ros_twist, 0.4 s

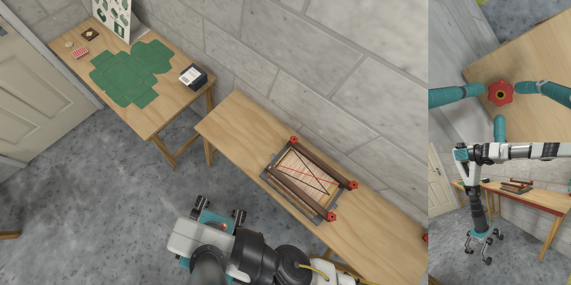R 339 -872 863, 8 -4 -100, -11 99 -5, 44, tips 0 -28 199, 25 14 200, -25 14 199. Base. Head 20 69. Camera 102 5 1789, 34 13 -93, 34 -94 -1

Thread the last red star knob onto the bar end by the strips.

twist: {linear: {x: 0.002, y: -0.001, z: -0.035}, angular: {x: 0.00, y: 0.00, z: 0.00}}
gripper: {position: 0.044}
thumb: {thumb_x: 0.000, thumb_y: 0.000, thumb_z: 0.000}
index: {index_x: 0.000, index_y: 0.000, index_z: 0.000}
middle: {middle_x: 0.000, middle_y: 0.000, middle_z: 0.000}
cmd_vel: {linear: {x: 0.000, y: 0.000}, angular: {z: 0.000}}
head: {pan: 0.00, tilt: 0.00}
